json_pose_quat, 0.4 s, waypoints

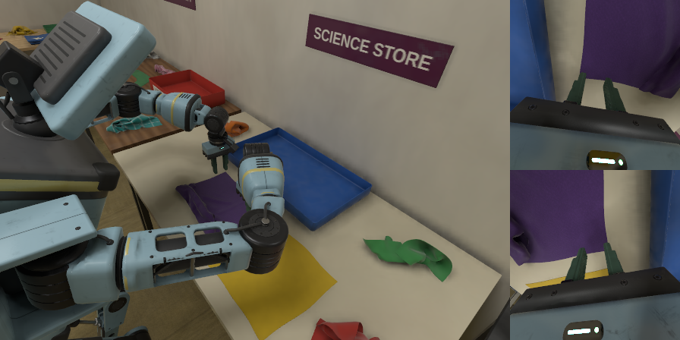R 571 -152 41, 0 0 -100, 99 -14 0, 31. L 606 89 41, 0 -1 -100, -99 14 0, 32. Base. Camera 125 -643 714, 53 59 -62, 75 -66 2
{"right": {"position": [0.571, -0.152, 0.041], "rotation": [0.002, -0.754, -0.657, -0.001], "gripper": 0.031}, "left": {"position": [0.606, 0.089, 0.041], "rotation": [0.001, 0.654, -0.756, 0.004], "gripper": 0.032}, "base": [0.000, 0.000, 0.000]}

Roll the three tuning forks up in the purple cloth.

{"right": {"position": [0.570, -0.156, 0.013], "rotation": [0.001, -0.754, -0.657, -0.002]}, "left": {"position": [0.608, 0.091, 0.013], "gripper": 0.033}}
